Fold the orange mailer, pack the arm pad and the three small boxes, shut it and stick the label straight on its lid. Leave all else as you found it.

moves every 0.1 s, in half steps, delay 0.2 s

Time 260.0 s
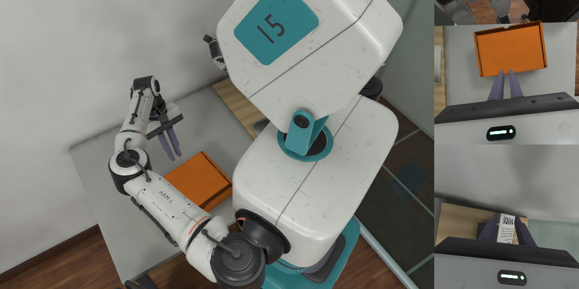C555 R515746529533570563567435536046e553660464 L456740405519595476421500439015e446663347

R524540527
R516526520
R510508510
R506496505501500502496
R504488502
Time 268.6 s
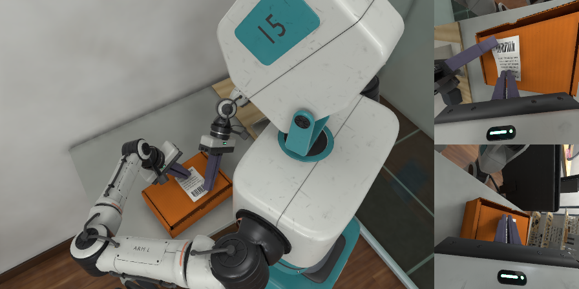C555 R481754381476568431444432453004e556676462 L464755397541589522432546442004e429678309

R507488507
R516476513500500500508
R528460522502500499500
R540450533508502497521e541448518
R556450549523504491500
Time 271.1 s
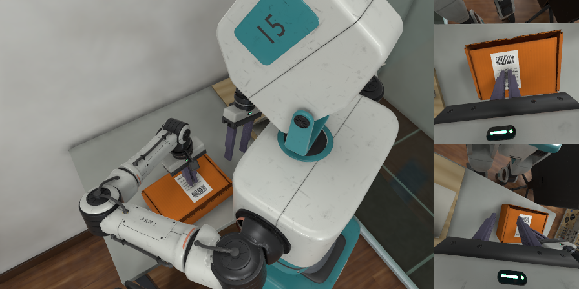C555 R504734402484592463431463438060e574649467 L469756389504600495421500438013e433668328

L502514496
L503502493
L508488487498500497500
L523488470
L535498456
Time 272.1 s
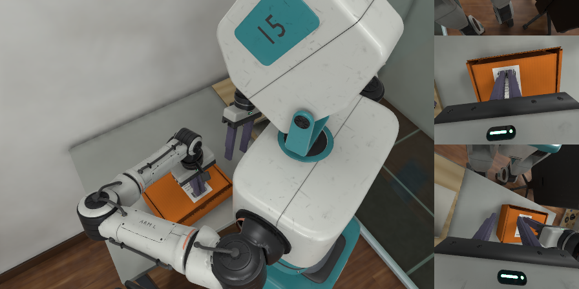C555 R504734401484592463431463438060e574649467 L474757382504600496421500438010e432668325

L502488496498500497532
L503486501499500498500
hold
hold
L498502501
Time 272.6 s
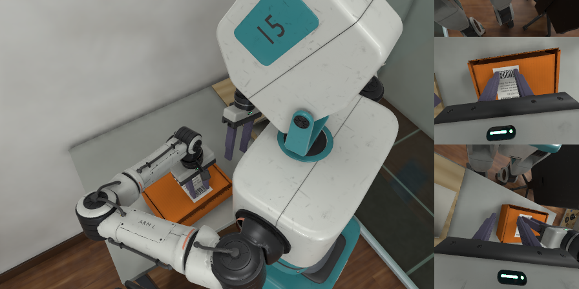C555 R504734402484592463431463438060e574650467 L475755381504600495421500438042e431668325

L500516500
L500528500e505506507
L498520501e503504505
L500516500
L497502502
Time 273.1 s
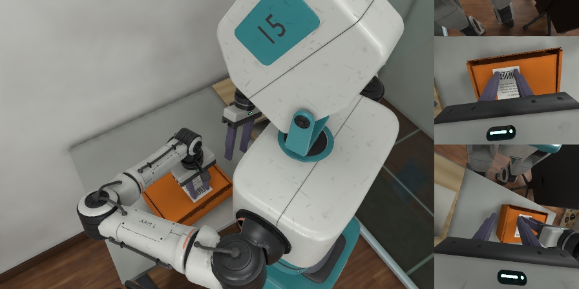C555 R504734401484592463431463438060e574649467 L475757381504600495421500438042e432668325

L493488507
L476486529
L467494544
L475514534
L489526512
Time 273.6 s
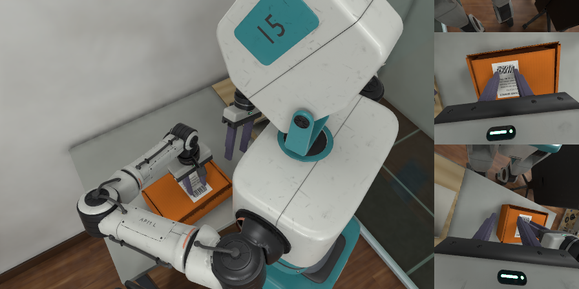C555 R504734402484592463431463438060e574649467 L470755387504600495421500438042e432667327

L497518502
L497514502
L496500505
L491488511
L476486529
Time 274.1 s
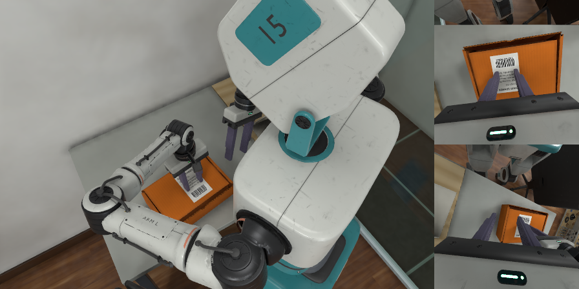C555 R504734402484592463431463438060e574649467 L468756389505600495421500438042e433668328

L466494543e511492524
L476512531
L490526514
L498520504
hold
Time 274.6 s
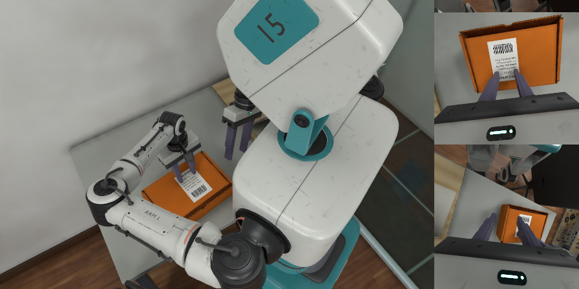C555 R504734402484592463431463438060e574649467 L463756396505600494421500438041e435668332

hold
hold
hold
L493478497500500500506
L486442487500500500514
L470428467501500497500
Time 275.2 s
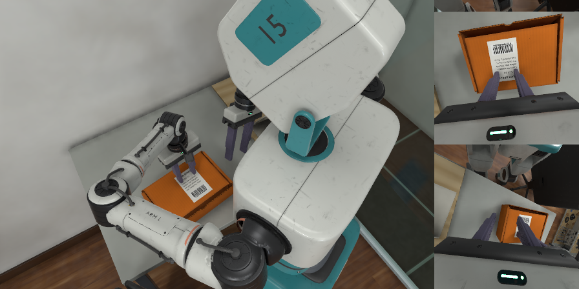C555 R504734401484592463431463438060e574649467 L463756396504600494421500438041e435667331

L452434445500500493519
L441442436499500491500e465462417
Re497492499 L439446433500500493508
L441446432498500494500
L441446432497500492508
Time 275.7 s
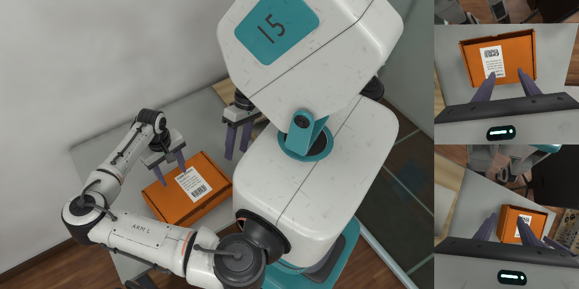C555 R504734402484592463431463438060e574649467 L451739384509599495422504438071e426657312

L440448434497500492500
L444452439498498494500
L465470463499498496500
L489492488499500498500
hold
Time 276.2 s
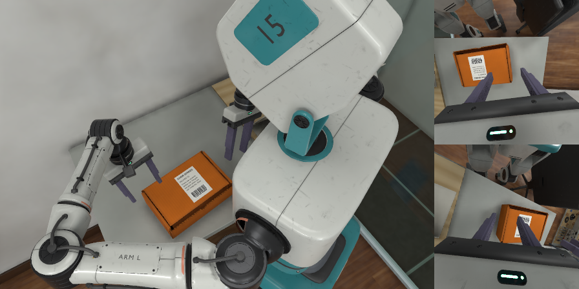C555 R504734402484592463431463438060e573648467 L435724366515599495423509437079e424652294

hold
hold
hold
L500500500
hold
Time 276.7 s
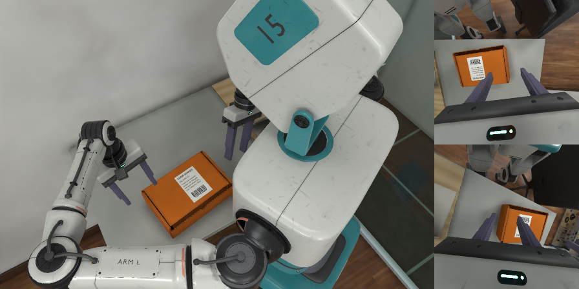C555 R504734402484592463431463438060e573648467 L435724366515599495422509438079e424653294

hold
hold
hold
hold
hold
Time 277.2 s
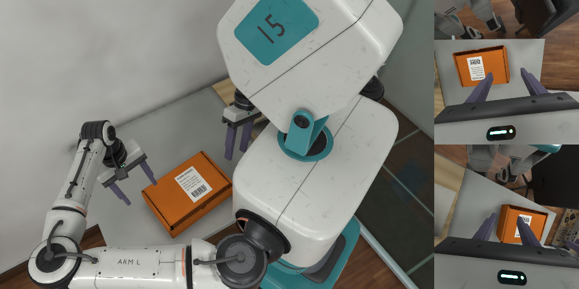C555 R504734402484592463431463438060e573648467 L435724366515599495422509438079e424652294

done
